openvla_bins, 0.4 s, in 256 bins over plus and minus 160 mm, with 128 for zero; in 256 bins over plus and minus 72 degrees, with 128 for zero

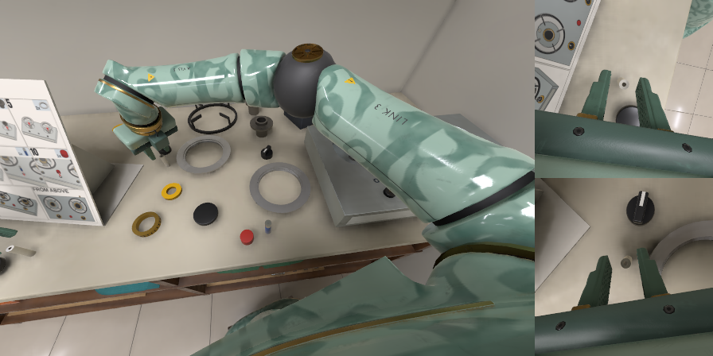R -297 -74 485, -32 35 88, 62 -63 47, 31. L -506 123 333, 41 52 75, 12 79 -61, 31. Base. Camera 406, 0 -60 -80

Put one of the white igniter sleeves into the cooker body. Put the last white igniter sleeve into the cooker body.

127 136 140 128 128 128 71 128 137 140 128 128 128 71 128 128 128
